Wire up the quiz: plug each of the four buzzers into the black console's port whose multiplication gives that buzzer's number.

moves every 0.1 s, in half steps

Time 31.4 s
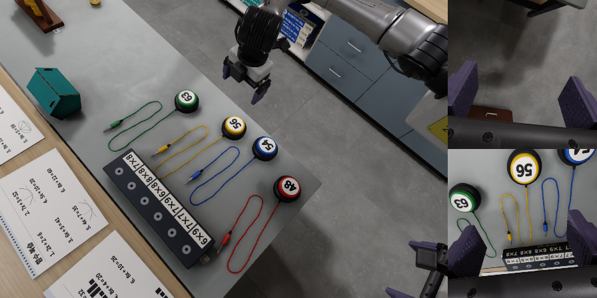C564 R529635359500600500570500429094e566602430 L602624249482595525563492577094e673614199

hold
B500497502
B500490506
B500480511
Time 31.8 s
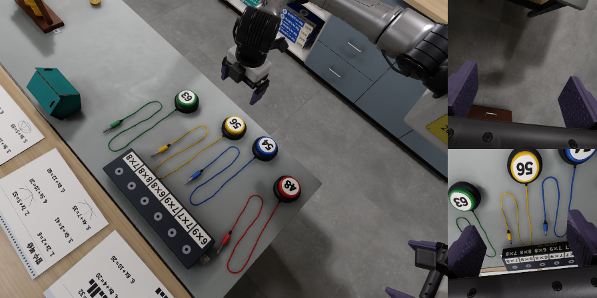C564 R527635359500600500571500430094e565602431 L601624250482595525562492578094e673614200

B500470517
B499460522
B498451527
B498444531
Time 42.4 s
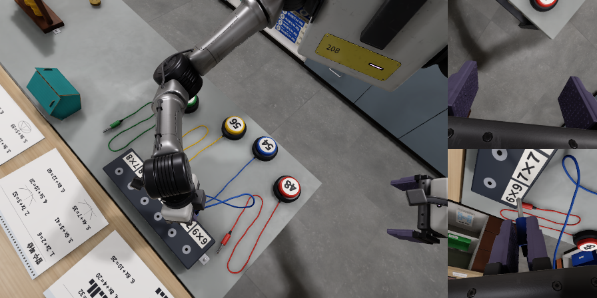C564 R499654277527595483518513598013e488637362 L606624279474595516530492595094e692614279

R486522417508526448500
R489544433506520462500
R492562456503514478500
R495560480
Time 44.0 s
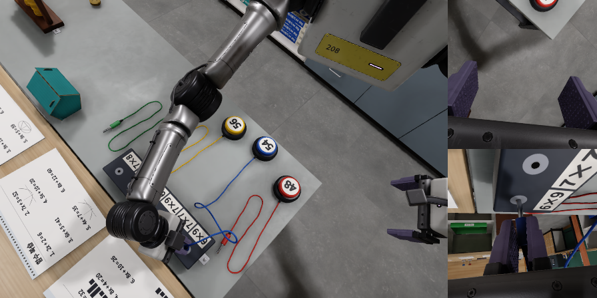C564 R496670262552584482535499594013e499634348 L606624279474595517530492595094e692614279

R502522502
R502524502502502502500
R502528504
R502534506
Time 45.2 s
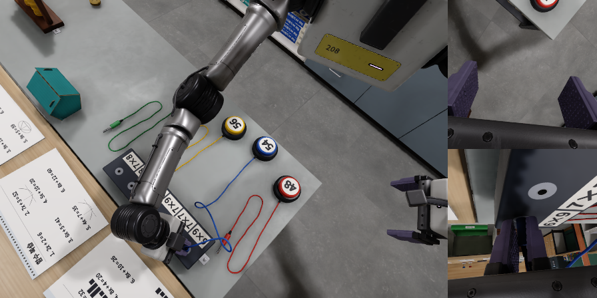C564 R496677262551584481535500594013e500636348 L606623278474595516530492595094e692614279

R502504504
R502498502500500498500
hold
hold
R500500500500500500500
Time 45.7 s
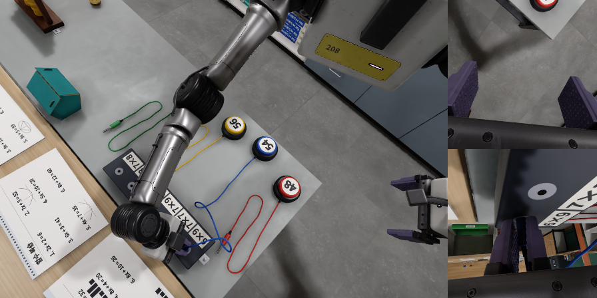C564 R496677262551584480535500594013e500636348 L606623279474595517530492595094e692614279

hold
hold
hold
R500500500500500500515
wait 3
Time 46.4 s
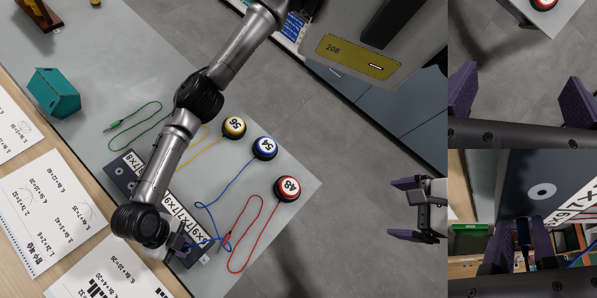C564 R496677262551584480535500594023e500636348 L606623279474595517530492595094e692614279

hold
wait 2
R498488502
R496470504502500500500
R486438505500496506500
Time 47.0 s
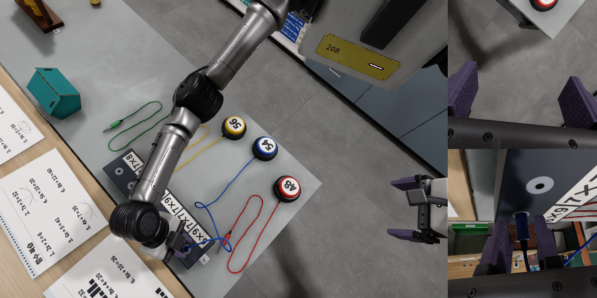C564 R496674263551584481536500593028e500635348 L606624279474595517530492595094e692614279

R478410507497492514500
R469390517497488524500
R469384527497482534500
R468390547494478542500
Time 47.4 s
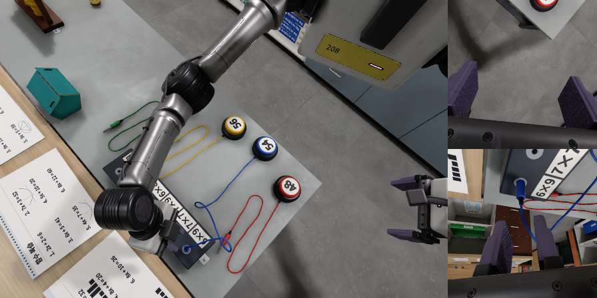C564 R490653266538591482527507596028e493629351 L606623279474595517530492595094e692614279

R467404565492478544500
R468426587492476548500e426476579
R474446601494474550500e416460600
R477470611494474552500e421466615
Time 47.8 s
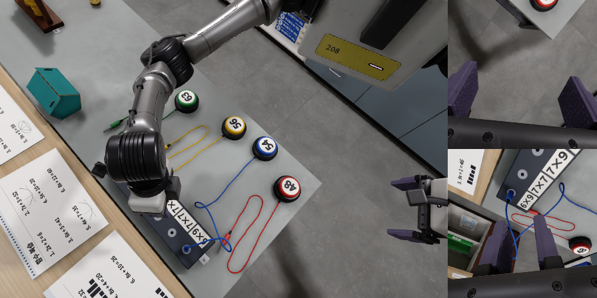C564 R484636282508598481505519598028e478623367 L606624279474595517530492595094e692614279

R481486615494474552500
R485498615494472552500
R485500613492472552500
R485506613492472552500
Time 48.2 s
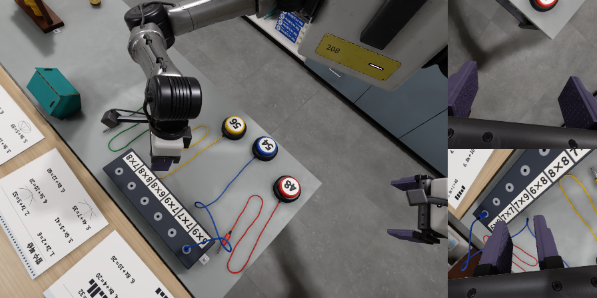C564 R480634306475593473479521595028e467619391 L606623279474595517530492595094e692614279

R485514613492472552500
R489532608494474552500
R494550602494476550500
R496574584494476548500
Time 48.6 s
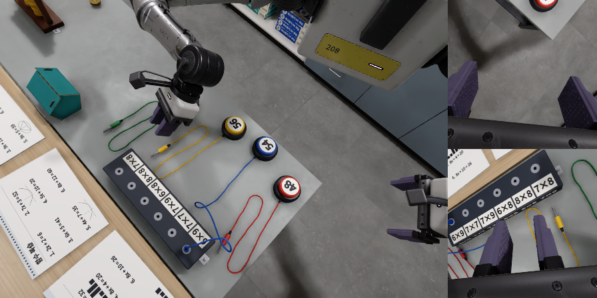C564 R478640329449577461454514588028e463615418 L606624279474595517530492595094e692614279

R497592566494476544500
R502608544494480540500
R509614530495482534500
R511606519495488522500
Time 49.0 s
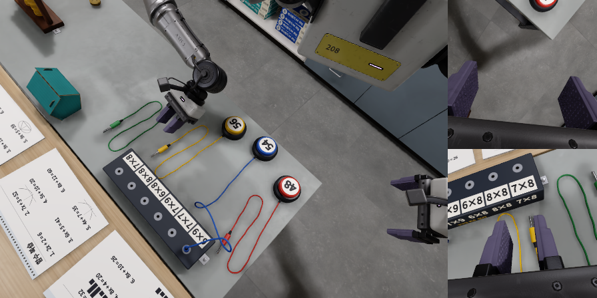C564 R478661339436558450439502579028e465617430 L606624279474595517530492595094e692614279

R508588510498494510500
R504562504
R502538502
R502520502
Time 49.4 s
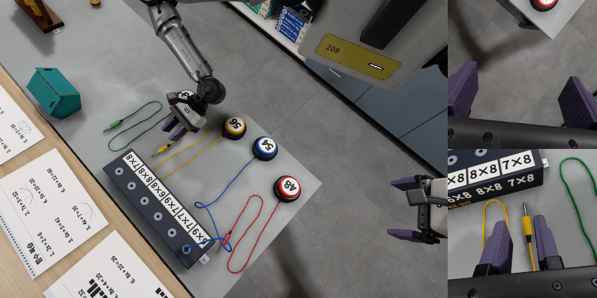C564 R480675341435555447437500578028e467624430 L606623279474595517530492595094e692614279

hold
hold
hold
R494508496500500502500
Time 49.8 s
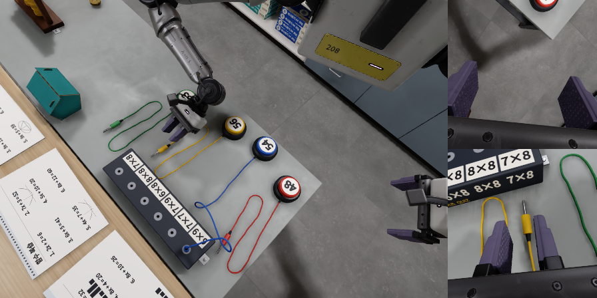C564 R480676341435555447437500578028e467624430 L606624279474595517530492595094e692614279

R488518491
R483534485
R479544483
R483546485498498500500
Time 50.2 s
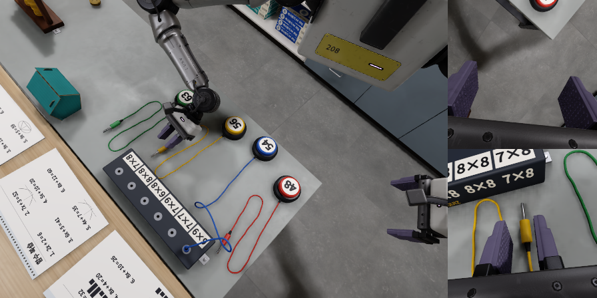C564 R476684338434554447437499578028e468627428 L606624279474595517530492595094e692614279

R486540489
R492528496
R498516498
R500508500
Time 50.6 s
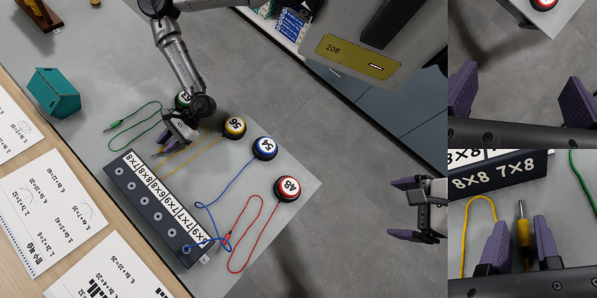C564 R474689337435554446437500577028e469630427 L606624279474595517530492595094e692614279

hold
hold
R500498500500500500472
hold
hold
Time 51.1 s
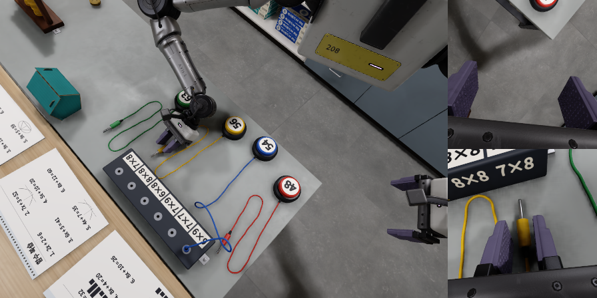C564 R474689337435554446437500577022e469630427 L606624279474595517530492595094e692614279

hold
hold
hold
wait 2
R502486500
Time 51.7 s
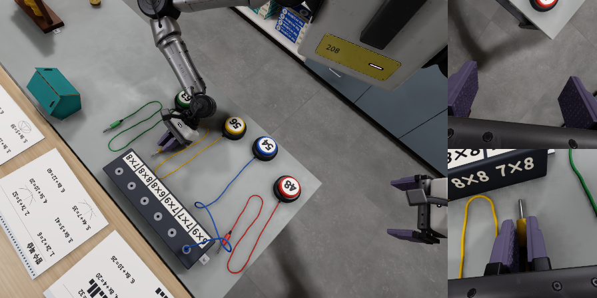C564 R474689337435554447437500577013e469630427 L606624279474595517530492595094e692614279

R504466502
R506434506
R506410508502504494500
R500402502505514474500
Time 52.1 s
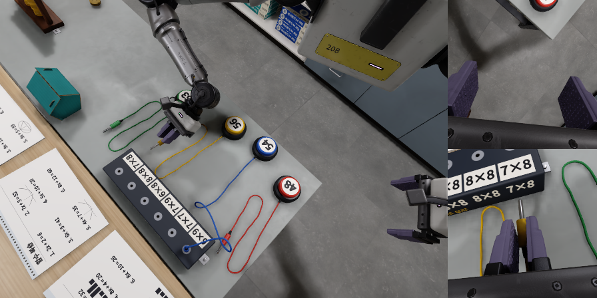C564 R476674338436557448438501579013e467624429 L606624279474595517530492595094e692614279

R490410496508524454500
R479424485511528442500
R471440479511530438500
R465458472511532436500
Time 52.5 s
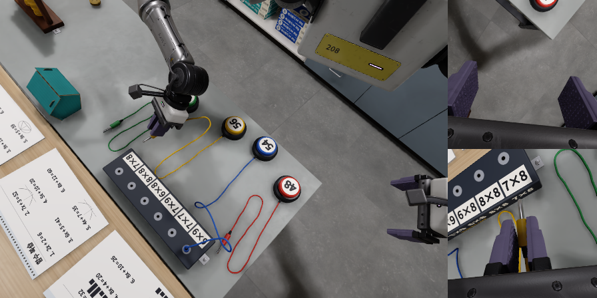C564 R471659335456582465460517590013e464615429 L606624279474595517530492595094e692614279

R461472470511532436500
R461480466509532436500
R459486466509532438500
R458490464511532438500
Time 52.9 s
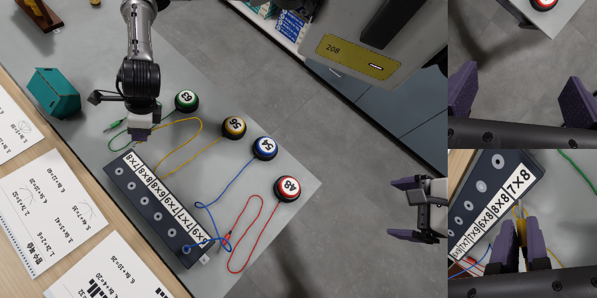C564 R463656329486596476487522597013e463615421 L606624279474595516530492595094e692614279

R458492464511530438500
R456494460509532438500
R452500458511532438500
R448514458511530442500
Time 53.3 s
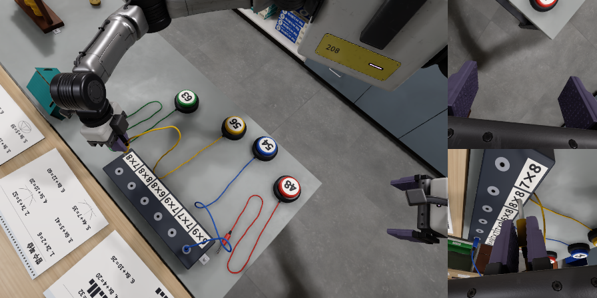C564 R452655320530594483521511597013e464620407 L606624279474595516530492595094e692614279

R448528458508526448500
R461546468506520462500
R475558481505514476500
R488556493
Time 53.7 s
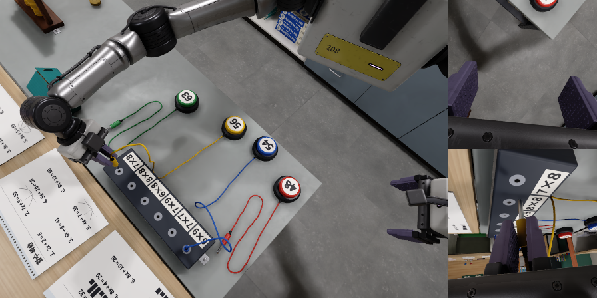C564 R445664314551584481535500594013e468624390 L606624279474595516530492595094e692614279

R494538498
R496518500
R498506502500500500500
hold
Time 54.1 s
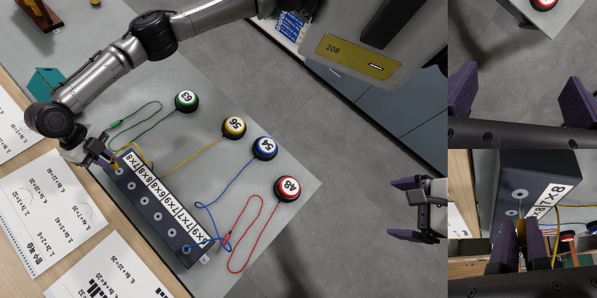C564 R445668314551584481535500594013e469626388 L606623279474595517530492595094e692614279

hold
hold
R500504500
R500508500
R500510500500500498500
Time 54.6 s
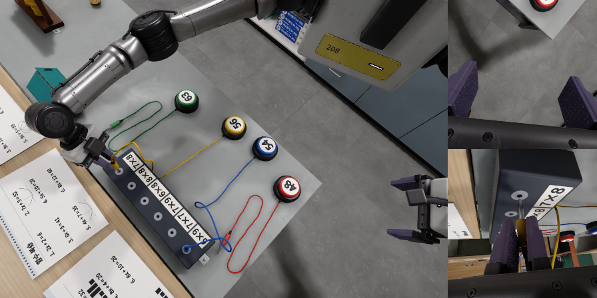C564 R445668314551584481535500594013e470626389 L606624279474595517530492595094e692614279

R500510500
R498514500
R498518502
R502522502
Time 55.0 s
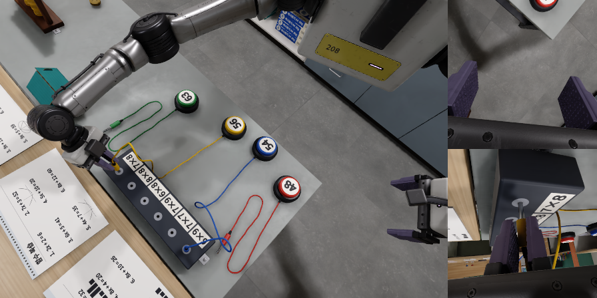C564 R445671314551584481535500594013e470627388 L606624279474595517530492595094e692614279

R502524502500500502500
R502530502502500502500
R504534504
R504534504504500502500
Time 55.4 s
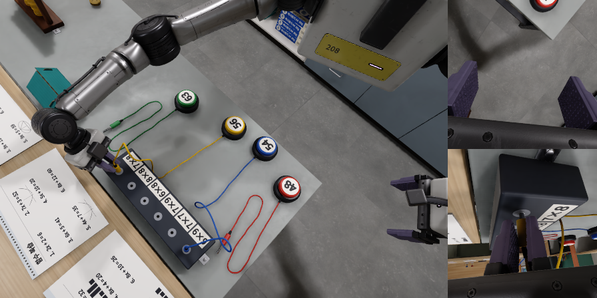C564 R445675314551584481535500594013e471629387 L606623279474595516530492595094e692614279

R506536504504500504500
R508532504
R508528506504500504500
hold
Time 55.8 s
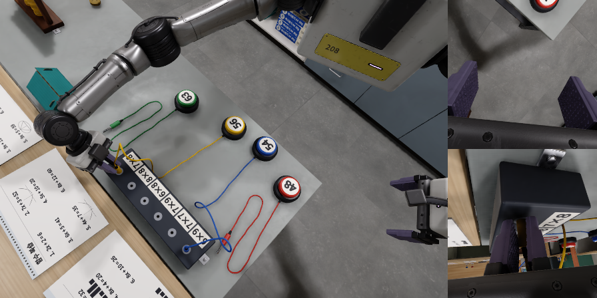C564 R445677314551584481535500594013e471630387 L605623279474595516530492595094e692614279

R508526506
R506520504504500502500
R504510502502500502500
R502504500502500500500
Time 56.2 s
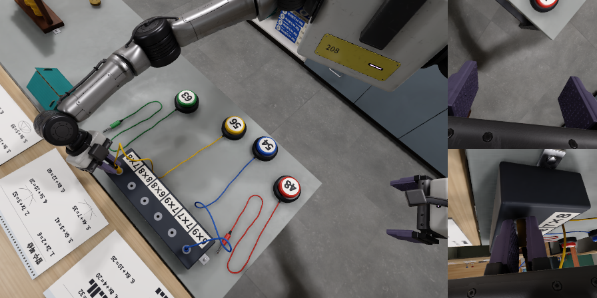C564 R445677314551584481535500594013e471630387 L606624279474595516530492595094e692614279

R500500500500500500500
R500498500
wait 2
R500498500500500500515
hold
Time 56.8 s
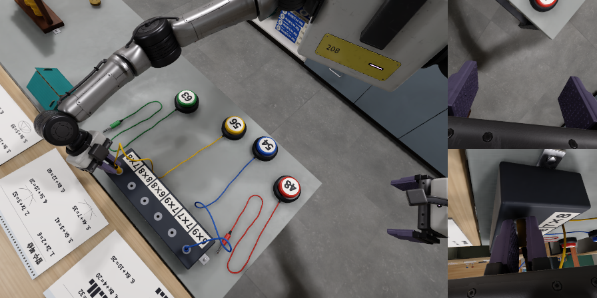C564 R445677314551584481535500594013e471630386 L606623279474595517530492595094e692614279

hold
hold
hold
hold
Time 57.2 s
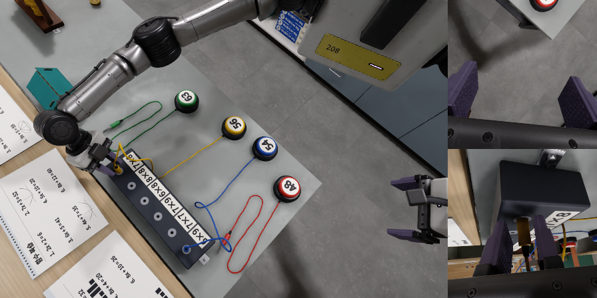C564 R445677314551584481535500594028e471629387 L606623279474595517530492595094e692614279

R498494500
R496480502
R488454503500498506500e487474513
R480424507497492514500e481460523
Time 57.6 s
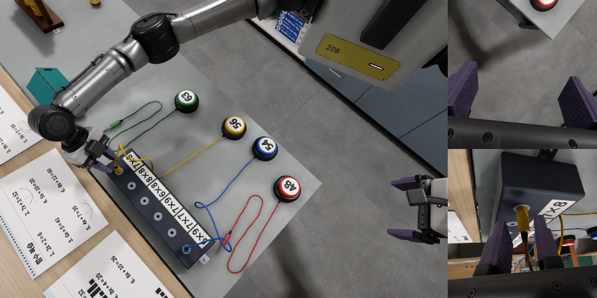C564 R443670314549585481534501594028e470627388 L606623279474595517530492595094e692614279

R474402511493484528500
R471394515490478540500
R473396525490476548500
R474400537490474552500
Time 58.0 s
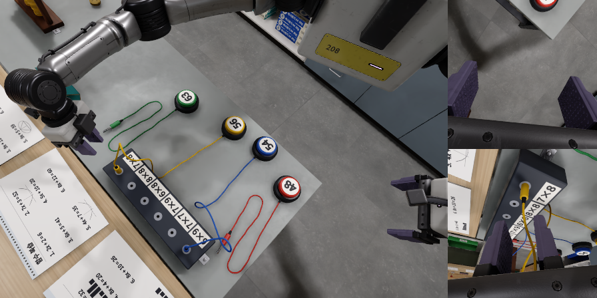C564 R437648319525595481516515598028e465617397 L606623279474595517530492595094e692614279

R478414551490472554500
R485430567490470554500
R491452580488470556500
R498474588488470556500
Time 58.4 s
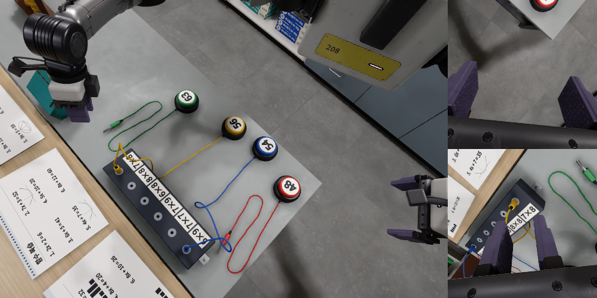C564 R434635333490596474487524596028e462609418 L606623279474595517530492595094e692614279

R504496590488470556500
R506512590490470556500
R508532584490470556500
R509552572488470556500
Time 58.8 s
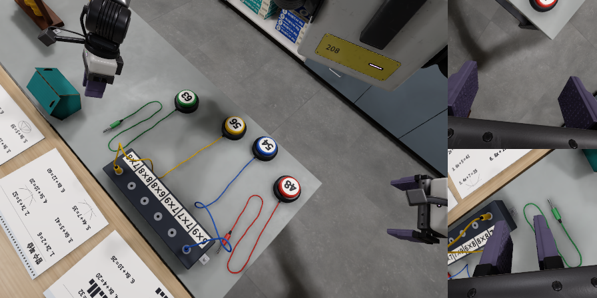C564 R435639351459583462458520588028e467594446 L606623279474595517530492595094e692614279

R512566557488472552500e531448563
R510572538490474544500
R509574524490476540500
R507584518492480538500
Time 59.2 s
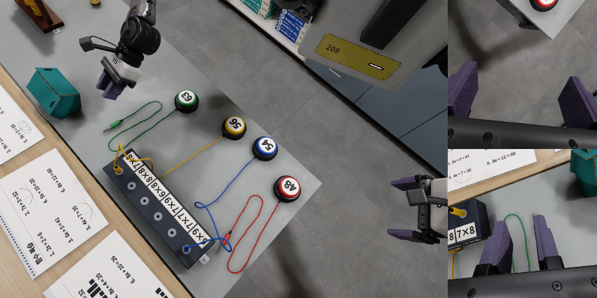C564 R437655359444564448438509578028e472587456 L606623279474595517530492595094e692614279

R507590512492482536500
R508588506495484528500
R506580504495490518500
R504562504498496508500
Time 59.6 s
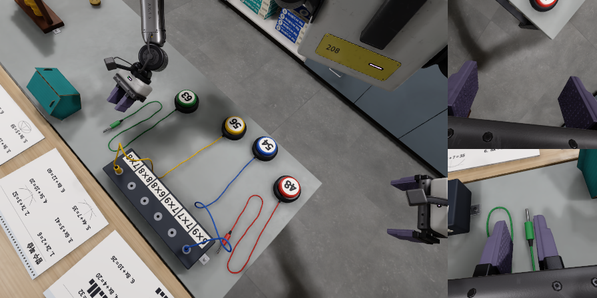C564 R439673361439552440430501572028e469594451 L606624279474595517530492595094e692614279

R502542502
R500520502
R500508500
hold
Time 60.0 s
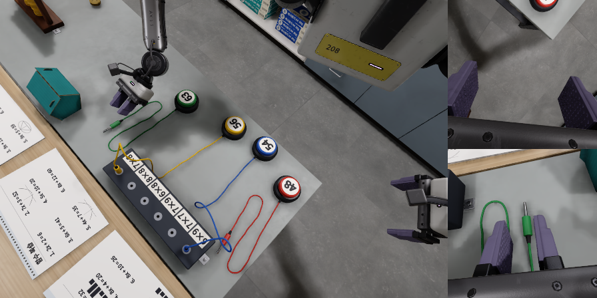C564 R439677361439552440430500572028e468597449 L606624279474595517530492595094e692614279

hold
hold
R494506496
R490518492500500502500
R483534485
